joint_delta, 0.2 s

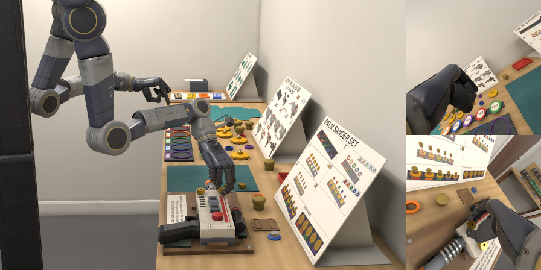R joints 10 12 -33 81 -30 -94 95, 450 -213 63, 0 1 -100, 28 -96 -1, 19, tips 15 29 124, 24 63 125, 7 64 126, -10 41 66, -21 39 60. L joints 21 -21 20 113 80 -56 -78, 410 277 219, 62 -16 -76, -74 20 -64, 0, tips 21 -44 80, 17 -48 124, 6 -44 74, -10 -40 66, -22 -39 59. Torso joints 796. Base. Camera -38 -1517 614, 30 91 -27, 95 -31 1

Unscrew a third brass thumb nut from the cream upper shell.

R581396506593479699201483t501512497i499494498m499492497r500500498l500500498 L500502500499498500501500t500500501i500500500m500500500r500500500l500500500 B500500500
